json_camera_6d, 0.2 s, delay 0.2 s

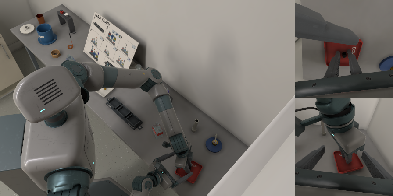R 167 326 1328, 72 -18 67, 60 65 -47, 120. L 213 362 1396, 29 63 72, 32 -77 55, 24. Base. Camera 2207, 1 -59 -81
{"right": {"position": [0.167, 0.326, 1.328], "rotation": [0.348, -0.739, -0.577, 0.597, 0.649, -0.471], "gripper": 0.120}, "left": {"position": [0.213, 0.362, 1.396], "rotation": [-0.903, -0.071, 0.424, 0.318, -0.773, 0.549], "gripper": 0.024}, "base": [0.000, 0.000, 0.000]}

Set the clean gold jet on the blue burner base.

{"right": {"position": [0.167, 0.326, 1.328], "rotation": [0.348, -0.739, -0.576, 0.597, 0.649, -0.472], "gripper": 0.120}, "left": {"position": [0.209, 0.309, 1.342], "rotation": [-0.952, 0.096, 0.291, 0.105, -0.789, 0.605], "gripper": 0.024}, "base": [0.000, 0.000, 0.000]}
